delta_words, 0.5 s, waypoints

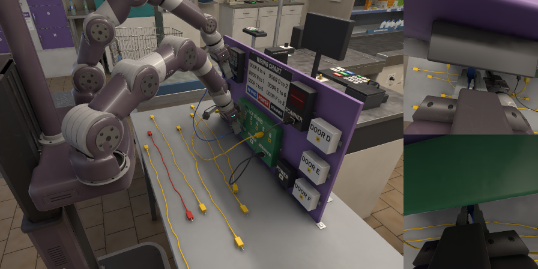R 144 591 942, 39 91 15, 36 0 -93, 16. L 105 386 1045, 39 91 16, 36 1 -93, 18. Base. Camera 1537, 0 55 84, 100 0 0

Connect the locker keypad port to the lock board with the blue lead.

R right 10 down 1 away 3 tipaway 0 close 16 L left 2 near 1 tipaway 0 open 8 B499500500
